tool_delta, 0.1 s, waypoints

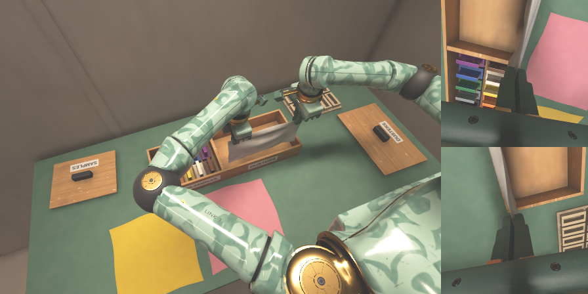R 223 647 517, -1 100 8, -33 -8 94, 2. L 20 649 446, -3 100 5, 34 6 -94, 2. Base. Camera 870, -3 84 54, 100 4 0

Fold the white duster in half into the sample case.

R499530503498500500498 L501469502504500500498 B500499500
